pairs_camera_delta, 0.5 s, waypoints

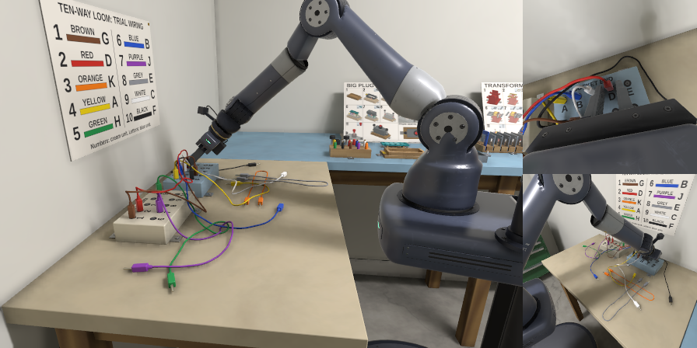R -217 -40 1013, -69 65 30, 13 -30 94, 24. Base. Camera 349, -1 -95 -32

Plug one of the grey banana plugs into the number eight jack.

position x=+56 y=-58 z=-18 rotation rx=-13.7 ry=+12.6 rz=+7.3 | base forward=+0 left=+0 turn_left=+0.0
